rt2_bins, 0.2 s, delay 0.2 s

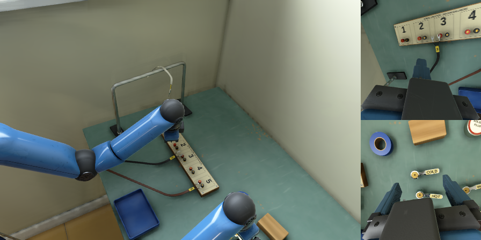R 597 -288 94, 29 -4 -96, -10 -100 1, 94. L 637 117 136, 20 29 -94, -51 -79 -35, 0. Camera 210 -399 888, 49 52 -70, 76 -64 5

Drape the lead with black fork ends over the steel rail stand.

0 128 128 128 128 128 128 0 128 123 111 116 134 149 179
